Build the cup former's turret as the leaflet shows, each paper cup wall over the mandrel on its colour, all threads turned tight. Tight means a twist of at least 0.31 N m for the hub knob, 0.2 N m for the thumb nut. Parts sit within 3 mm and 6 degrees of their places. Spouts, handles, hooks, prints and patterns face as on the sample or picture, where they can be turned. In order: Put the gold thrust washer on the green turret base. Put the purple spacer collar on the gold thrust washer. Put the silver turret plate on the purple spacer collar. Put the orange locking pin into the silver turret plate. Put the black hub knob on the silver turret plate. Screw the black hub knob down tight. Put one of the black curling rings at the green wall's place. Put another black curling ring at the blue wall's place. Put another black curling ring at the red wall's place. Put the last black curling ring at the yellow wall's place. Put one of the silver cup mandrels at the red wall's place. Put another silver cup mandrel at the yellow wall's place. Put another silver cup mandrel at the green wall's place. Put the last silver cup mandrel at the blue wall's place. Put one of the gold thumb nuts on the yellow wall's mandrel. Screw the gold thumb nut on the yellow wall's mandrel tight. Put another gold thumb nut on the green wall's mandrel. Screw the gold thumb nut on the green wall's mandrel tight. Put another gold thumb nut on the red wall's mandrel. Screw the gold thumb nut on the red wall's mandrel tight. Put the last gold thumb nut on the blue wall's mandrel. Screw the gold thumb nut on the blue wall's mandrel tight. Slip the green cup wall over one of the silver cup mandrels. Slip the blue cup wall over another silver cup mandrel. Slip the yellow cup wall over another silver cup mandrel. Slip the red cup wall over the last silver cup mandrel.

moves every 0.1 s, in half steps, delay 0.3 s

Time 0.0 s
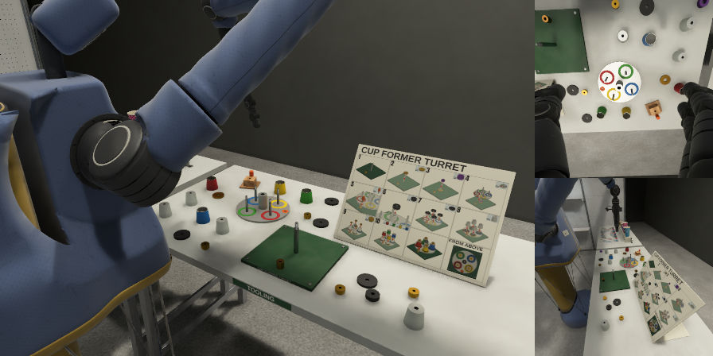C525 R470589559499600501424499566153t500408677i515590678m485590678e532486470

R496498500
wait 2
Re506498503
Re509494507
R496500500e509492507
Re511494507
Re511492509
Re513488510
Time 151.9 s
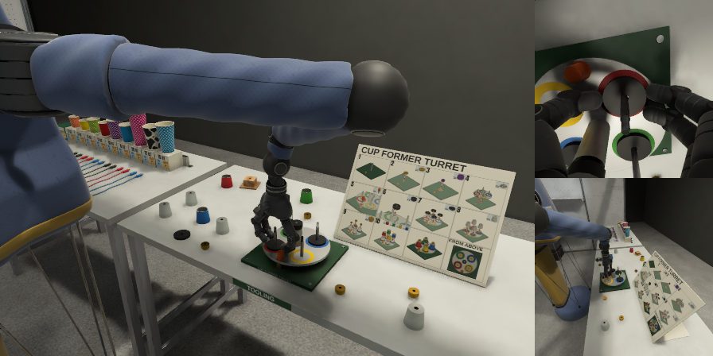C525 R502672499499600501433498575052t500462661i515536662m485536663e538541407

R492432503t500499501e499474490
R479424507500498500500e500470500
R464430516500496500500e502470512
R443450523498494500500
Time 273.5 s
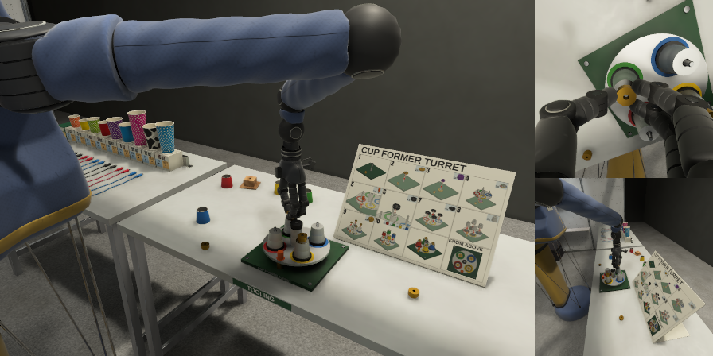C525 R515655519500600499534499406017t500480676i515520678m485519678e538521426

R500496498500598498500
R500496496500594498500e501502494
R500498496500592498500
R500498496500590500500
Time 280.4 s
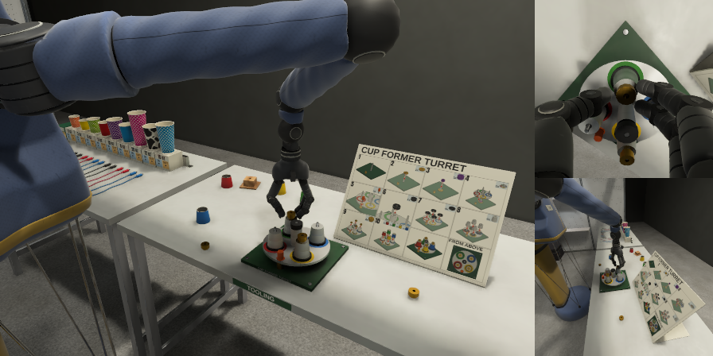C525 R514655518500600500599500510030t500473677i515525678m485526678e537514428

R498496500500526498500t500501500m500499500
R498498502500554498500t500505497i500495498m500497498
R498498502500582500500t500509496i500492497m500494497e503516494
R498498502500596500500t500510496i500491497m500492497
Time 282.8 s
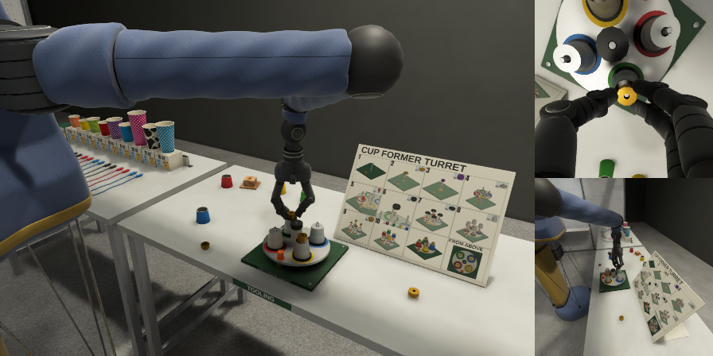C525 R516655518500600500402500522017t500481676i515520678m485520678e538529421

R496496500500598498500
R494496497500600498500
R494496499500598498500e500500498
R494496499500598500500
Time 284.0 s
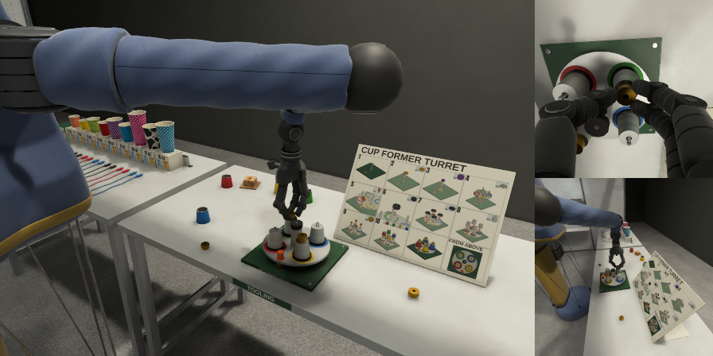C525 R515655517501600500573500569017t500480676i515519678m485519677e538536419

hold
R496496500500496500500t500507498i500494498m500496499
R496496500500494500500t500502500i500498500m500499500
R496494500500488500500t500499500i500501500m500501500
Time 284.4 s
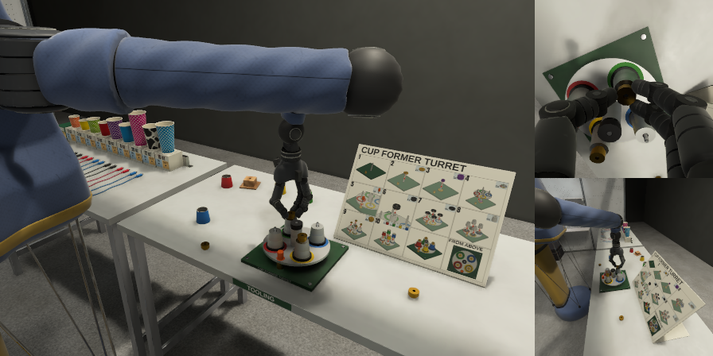C525 R514655517500600500587500549017t500480676i515519678m485519677e538537419

R496492500500476500500t500498500i500502500m500502500
R496494498500448500500t500497499i500503499m500503499e500492498
R498494498500420500500t500496499i500504499m500504499
R500494500500406500500t500495500i500504500m500506500
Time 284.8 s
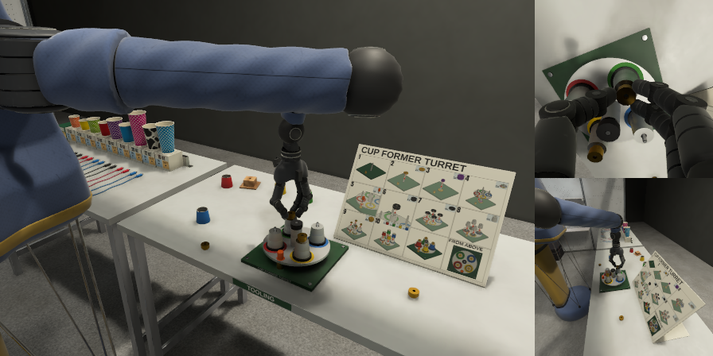C525 R514655517500600500584500554019t500479677i515521679m485521678e538537419

R500496498500402500500i500503500e500492500
R500496498500402500500m500501501
R500496498500402500500e500490500
R500498500500404500500
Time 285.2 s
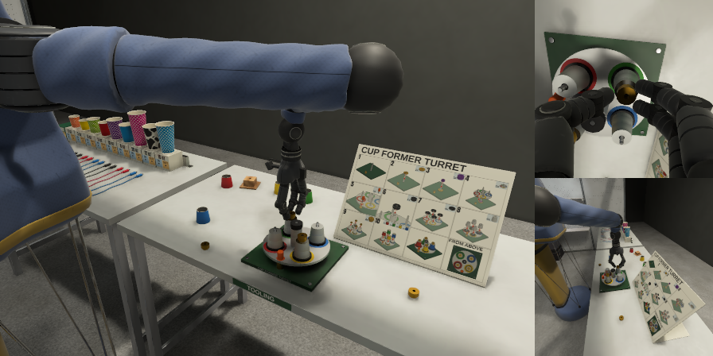C525 R515654517500600500547500588028t500475676i515525678m485525677e538535419

R500496500500404500500e501488506
R500498500500402500500
R500496502500404500500
R500494502500406500500e501490506
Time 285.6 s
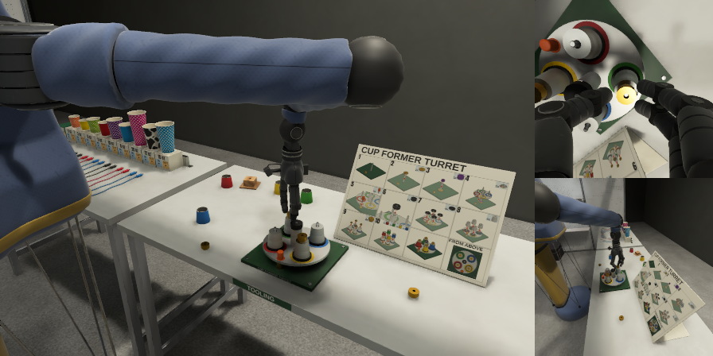C525 R515654517500600500478500597031t500473677i515526678m485526678e538533419

R498498502500404500500
R498496502500402500500
R498498502500402500500e499492506
R498496504500404500500
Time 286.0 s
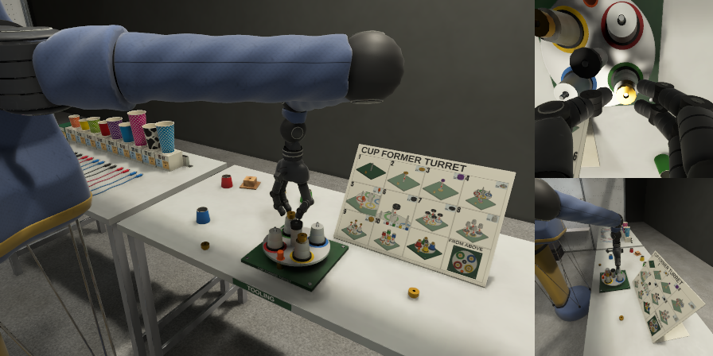C525 R516654517500600500420500559031t500473677i515526678m485526678e538530420

R498496504500404500500
R496496501500402500500e499490508
R496496501500404500500
R496496501500404500500
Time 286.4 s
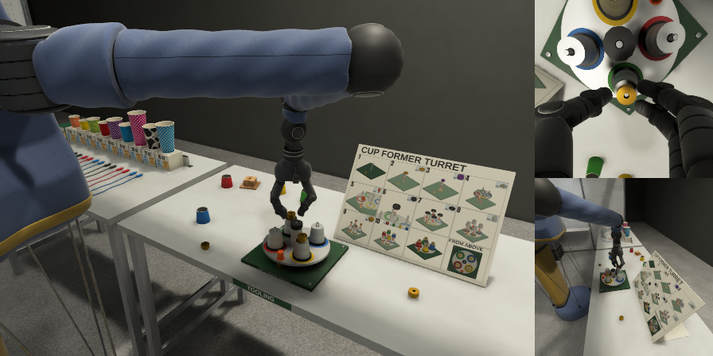C525 R516654518500600500400500492031t500473677i515526678m485526678e538528422

R496498501500404500500e499490508
R494498501500404500500
R494496499500404500500e499484506
R494496499500402500500
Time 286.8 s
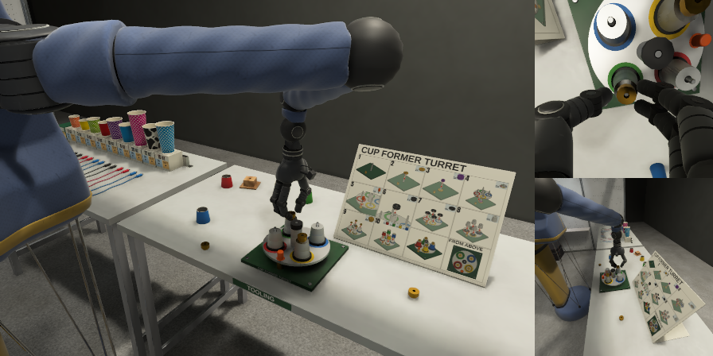C525 R516654518500600499430500428031t500473677i515526678m485526678e538526423

R494498499500402500500
R494498499500404500500
R496496500500404500500e500486502
R494496497500404502500
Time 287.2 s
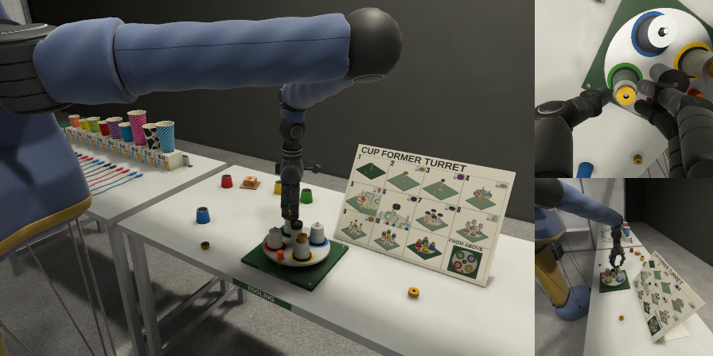C525 R515654519500600500494500400031t500473677i515526678m485526678e538522425

R494498497500404502500
R496498498500404500500e500488502
R496498498500402500500
R496498498500402500500
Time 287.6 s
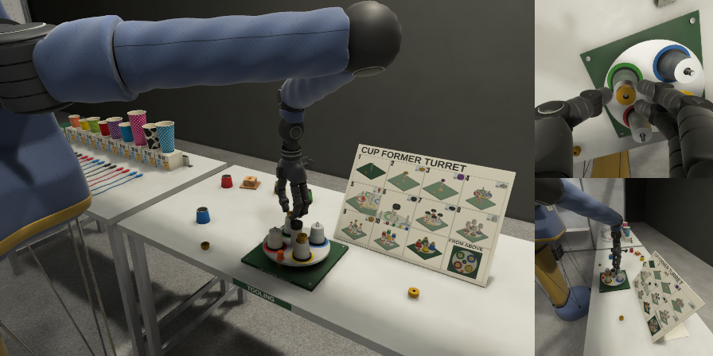C525 R514654518500600500561500421031t500473677i515526678m485526678e538519426

R497500496500406500500e497488506
R499498496500436500500
R498496498500474500500
hold
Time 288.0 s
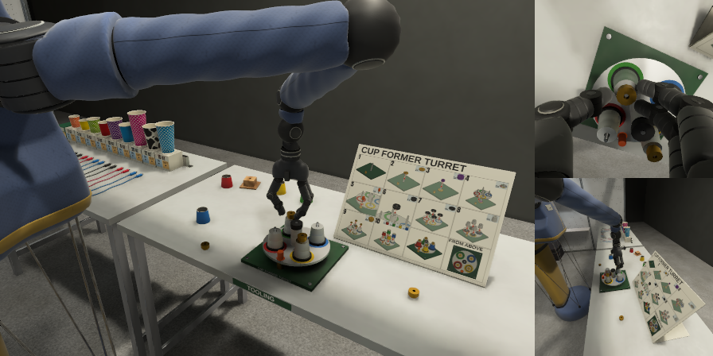C525 R514655518500600500598500481031t500473677i515526678m485526678e538517427

R496496501
R496496501
hold
Rt500505500i500495500m500495500
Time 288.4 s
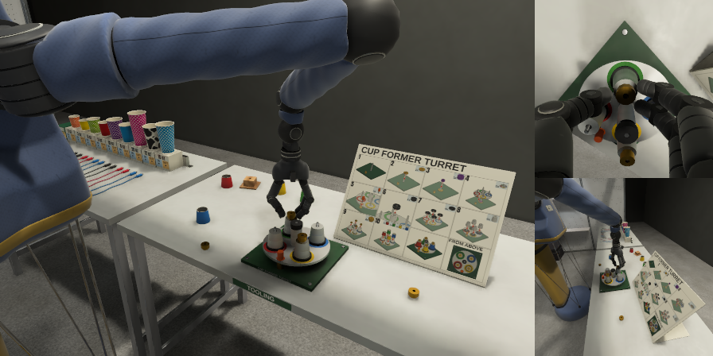C525 R514655518500600500600500509031t500473677i515526678m485526678e537515427

R496496500500502500500
R498496500500504500500t500505500i500495500m500495500
R498498500500504500500t500505500i500495500m500495500
R496498500500508500500t500505500i500495500m500495500
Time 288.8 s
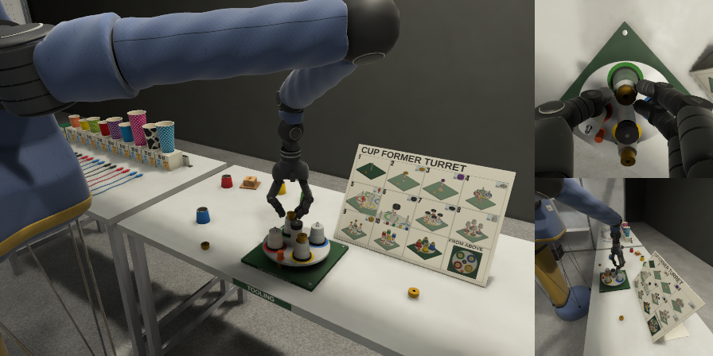C525 R514655518500600500600500509027t500475677i515524678m485524678e537515428

R496496500500516500500t500501500i500499500m500499500
R496498500500532500500t500509496i500493497m500492497
R498498502500562498500t500520490i500484493m500482492
R498498502500586498500t500530484i500476489m500474488e503516494
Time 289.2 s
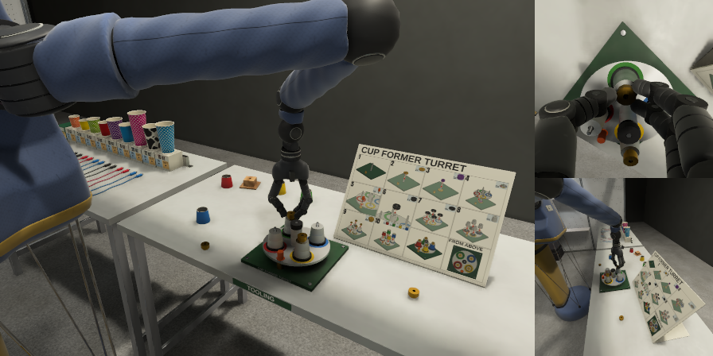C525 R514655518500600500600500504019t500479677i515521679m485521679e537515428

R498496502500596500500t500529485i500477490m500476489
R500496502500598500500m500476490
R500496502500598498500e500516496
R500496502500598498500
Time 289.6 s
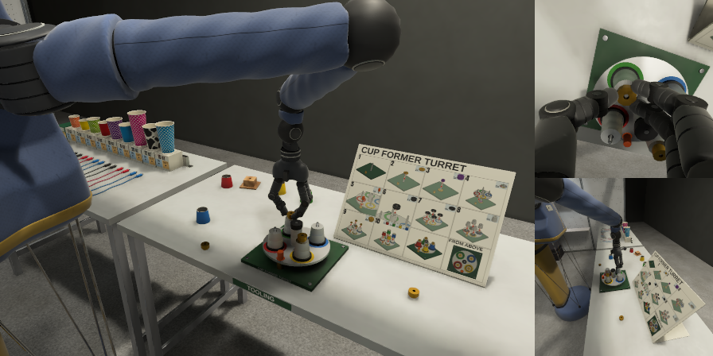C525 R514655518500600500590500456015t500481676i515519677m485519678e538518427

R500494502500598498500
R500496500500598500500e503512490
R500496500500596500500
R500496500500596498500
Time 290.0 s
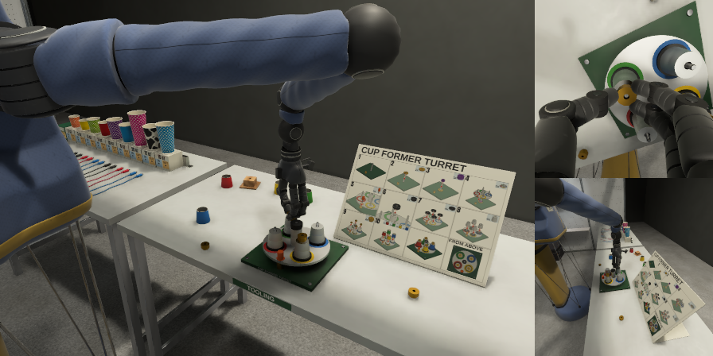C525 R515655519500600499538499407015t500481675i515519677m485519677e538521426

R500496498500598498500
R500496498502598498500
R500496498500598498500e501510492
R500496498500598500500
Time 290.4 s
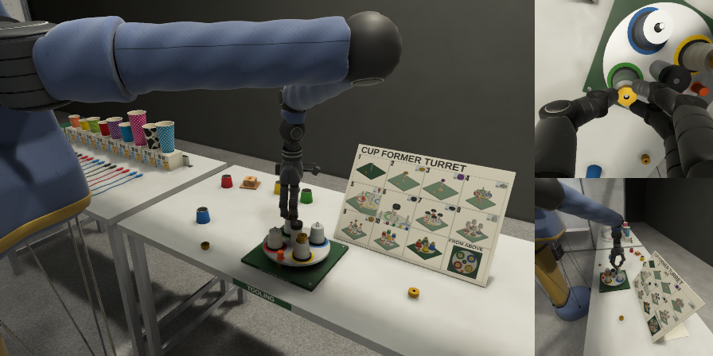C525 R515655519500600499468499405015t500482675i515519677m485519678e538524425

R498494498500598500500
R498496498500598498500e501510492
R498496498500598498500
R496496498500598498500
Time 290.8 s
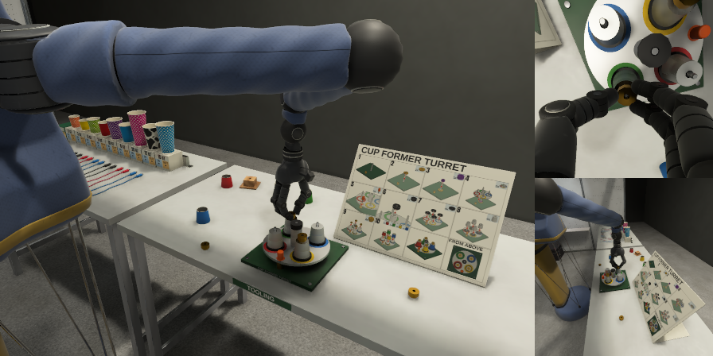C525 R516655518500600500413499450015t500482675i515519677m485519678e538527423

R496496498500598498500e501514494
R496496498500596500500
R496496498500592500500
R496496498500588500500e500508496
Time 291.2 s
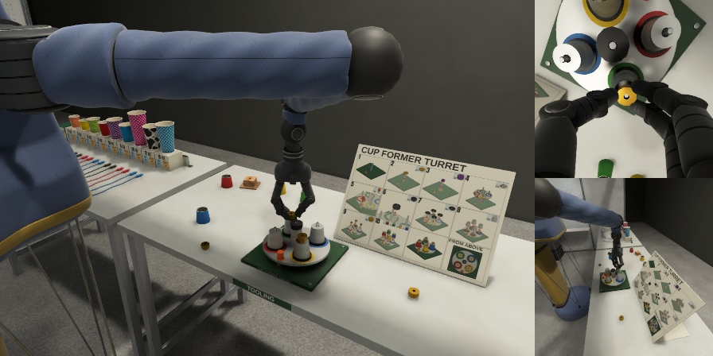C525 R516655518500600500402500520015t500481675i515519677m485519678e538529421

R494496497500576498500
R494496499500562498500
R496496500500556500500
R496496500500554500500
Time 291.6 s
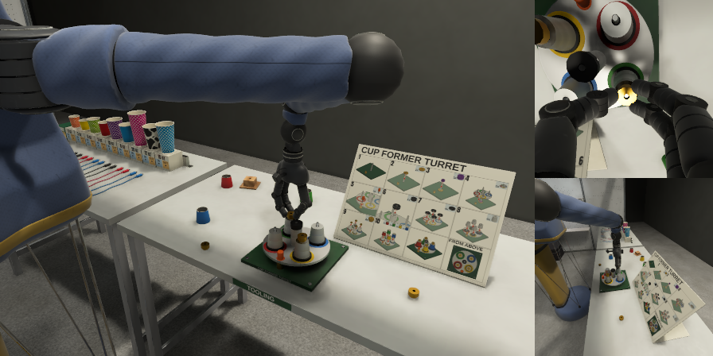C525 R516655517500600500436500577015t500481675i515519677m485519678e538531420

R496496500498554500500
R494496499498554500500e500506502
R494496499500554500500
R494496499500554498500
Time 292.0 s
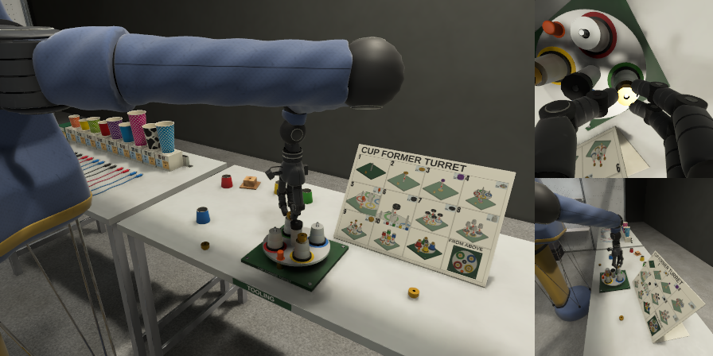C525 R515655517500600500472500596015t500481675i515519677m485518678e538533419

R494496499500554498500
R494496501500554500500e500502500
R496496501500546500500
R496496501500532500500
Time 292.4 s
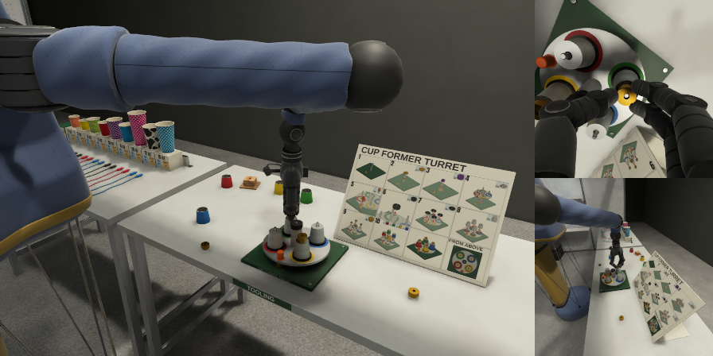C525 R515655517501600500511500599015t500481675i515519677m485519678e538534419

R498496500500498500500
hold
hold
hold
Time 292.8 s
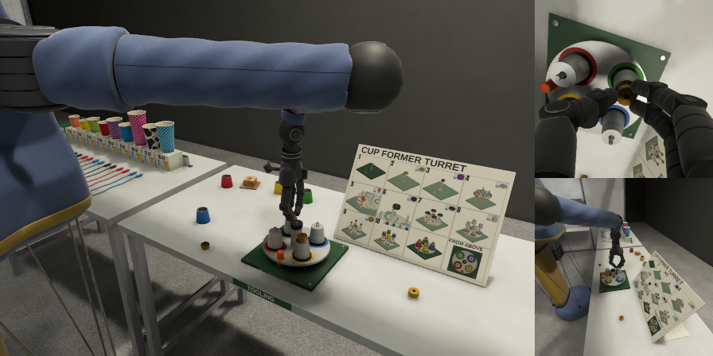C525 R515655517500600500537500593015t500481675i515518677m485519678e538535419

hold
R496496500500504500500
R496496500500508500500
R496496500500512500500
R496496500500514500500
R496496500500516500500
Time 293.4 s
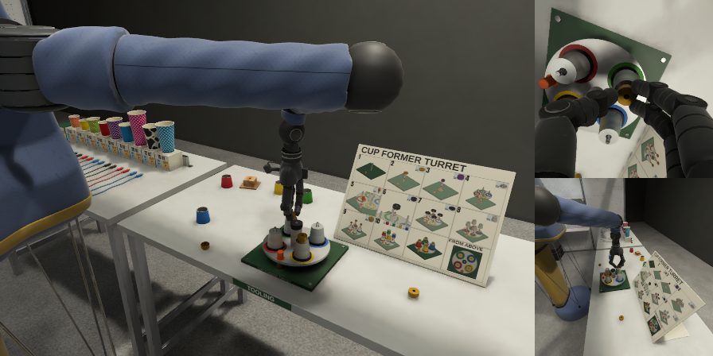C525 R515655517500600500532500595015t500481675i515519677m485518678e538535419

R496496500498514500500
R496496500498510500500
hold
hold
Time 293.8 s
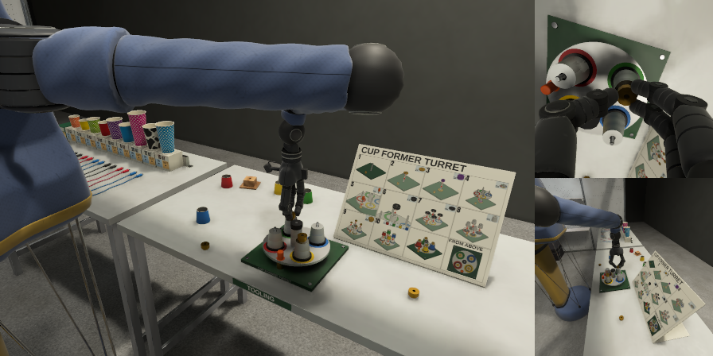C525 R515655517500600500541499591015t500481675i515518677m485519678e538535418

Rt500521491i500483494m500482493
Rt500507497i500494498m500493498
Rt500499500i500501500m500501500
Rt500498500i500502500m500502500
Rt500497500i500503500m500502500
Rt500497500i500504500m500503500
Rt500495500i500506500m500504499
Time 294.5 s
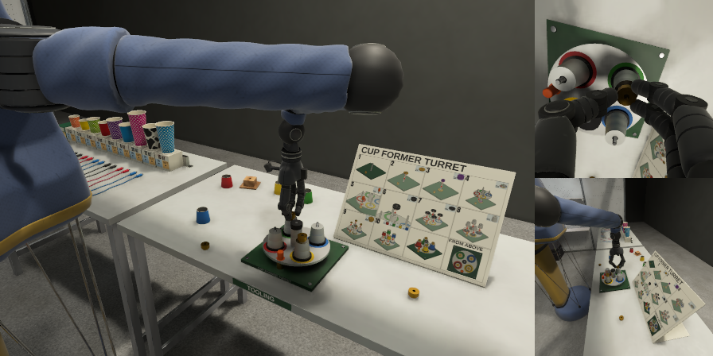C525 R515655517500600500544500590018t500480676i515519678m485520678e538535419

Ri500507500m500504499
Rt500497501i500503501m500503500
Rm500501501
Rt500499500
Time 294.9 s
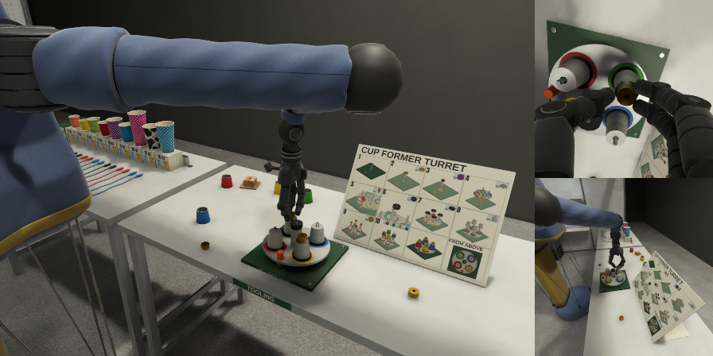C525 R515655517500600500544500590026t500476676i515523677m485524678e538535419

Rt500499500
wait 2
R498494500
R498486500e500488496
R496474500
R488464499500494498500e502464502
R480460498500488498500
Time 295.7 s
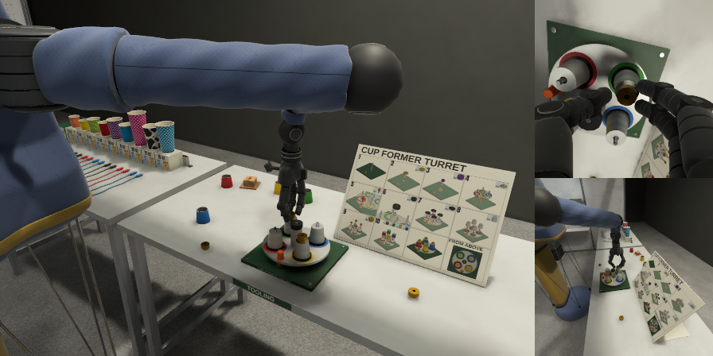C525 R515655517500600500544500590032t500472677i515526678m485527678e538535419

R472462498500478500500
R464476498500472502500e499462510
R456490497500466500500e497462522
R454500498500464500500
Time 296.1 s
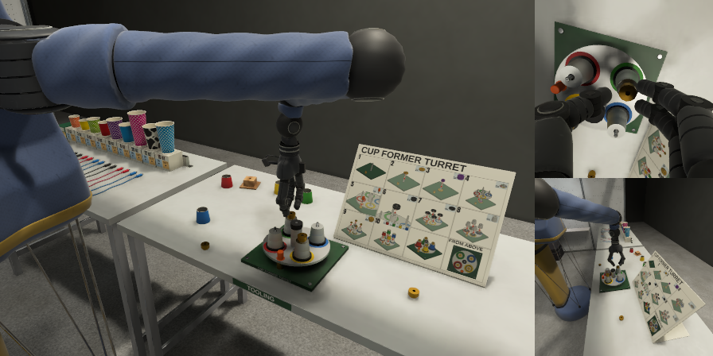C525 R513649517501600500541499591032t500472677i515526678m485527678e538529419

R450508496498464500500
R452510496498464500500
R450512496500462500500
R452512496500462502500
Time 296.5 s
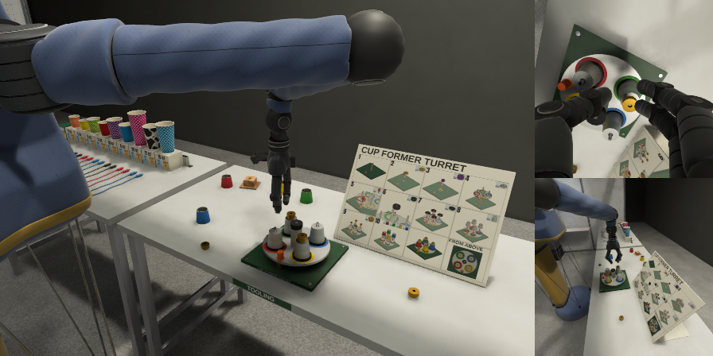C525 R505647516501600500518499598032t500472677i515526678m485527678e538523422

R450512496500462502500e497504522
R450512498500464500500
R450510498500464500500
R452510496500464500500
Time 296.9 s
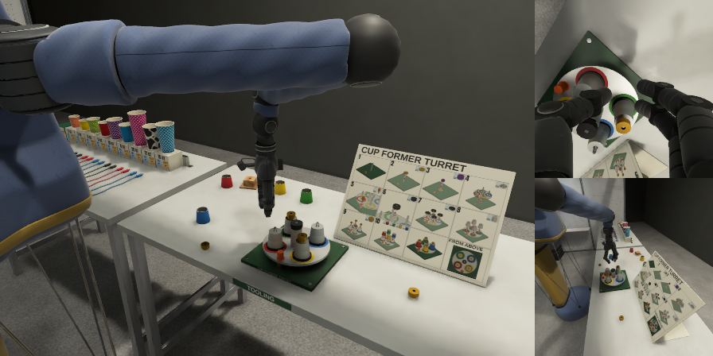C525 R495649516501600500490500600032t500472677i515526678m485527678e538525426

R452512496500462500500
R452512496500462500500
R450512496500464502500
R452512498500464502500e497506526
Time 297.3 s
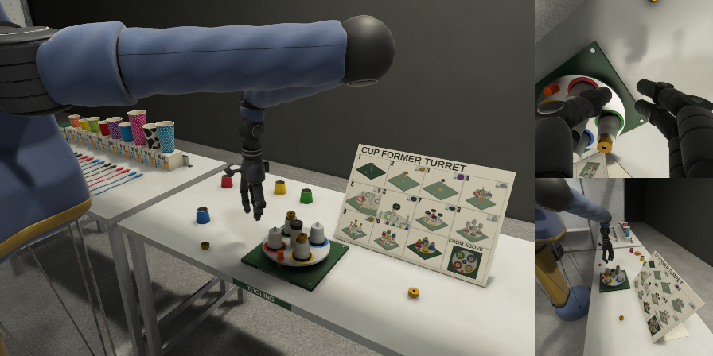C525 R485652515501600500464500593032t500472677i515526678m485527678e538526432

R452512498500464500500
R450510498500464500500
R450512496500462500500
R452510496500462500500
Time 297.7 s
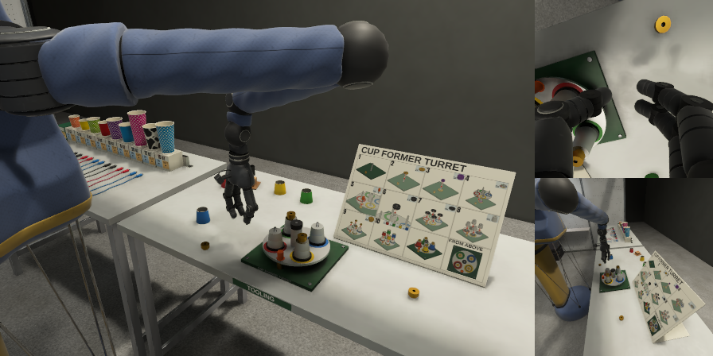C525 R475656514500600500440500580032t500472677i515526678m485527678e537527439

R452512496500464500500e496508532
R450512496500464500500
R450512498500462500500
R452512498500462500500
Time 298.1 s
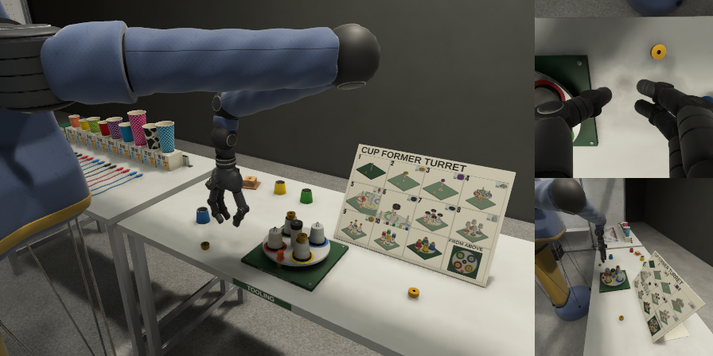C525 R465659514500600500420500560032t500472677i515526678m485527678e535530447

R452514496500464500500
R454514496500464500500
R460518497500470502500
R468520498500476502500e492516519
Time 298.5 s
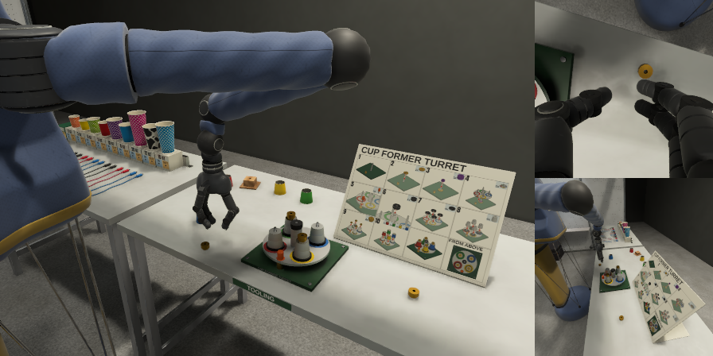C525 R455662513501600500407501536032t500472677i515526678m485527678e533532456

R478520497500486500500
R488514499500492500500
R494508499
hold
